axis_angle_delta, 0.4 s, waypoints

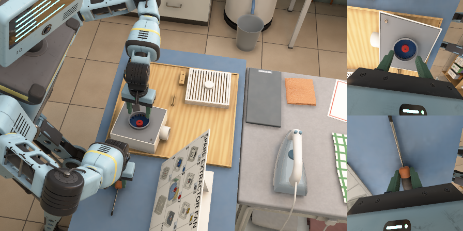R 393 -171 20, 0 0 -100, -100 -5 0, 26. L 406 72 130, 0 0 -100, -100 6 0, 58. Base. Camera 686 -894 1434, -9 60 -80, 98 21 4

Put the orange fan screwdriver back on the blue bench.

right position: 0.0 0.0 0.1; gripper: 4.6
left position: 0.0 0.0 0.0
base: 0.0 0.0 0.0
